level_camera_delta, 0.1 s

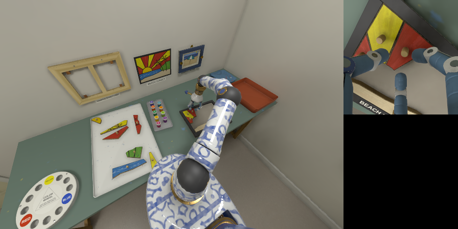R 174 720 655, -13 99 -8, 85 16 51, 36, tips 0 -26 147, 22 13 146, -22 13 147. Base. Head -29 51. Camera 801, 0 78 63, 100 0 0

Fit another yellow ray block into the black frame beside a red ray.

R487487482499497501504t500499500i502501500m498501500 B500500500
